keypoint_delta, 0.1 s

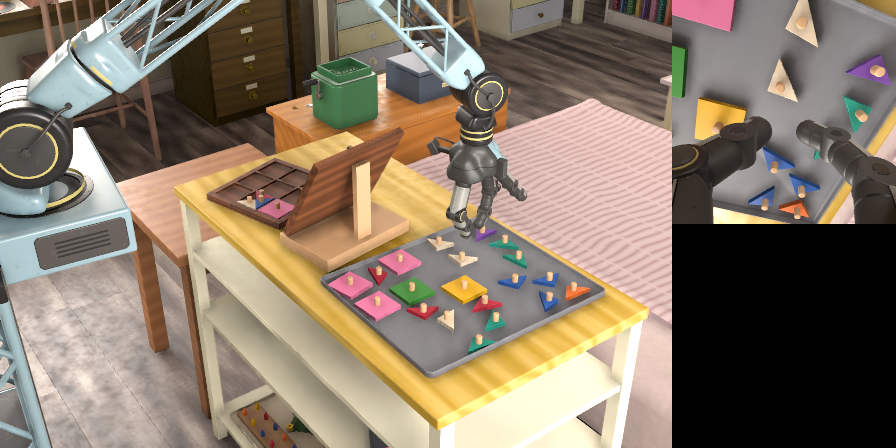R 231 882 1476, 1 100 0, 66 -1 75, 20, tips 0 -23 176, 30 126 156, 0 21 178, -30 126 156. Base. Camera 983, -2 51 86, 100 4 0

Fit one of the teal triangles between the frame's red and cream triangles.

R506505443503499494495500501t500500500i500502498m500500500r500502497 B500500500
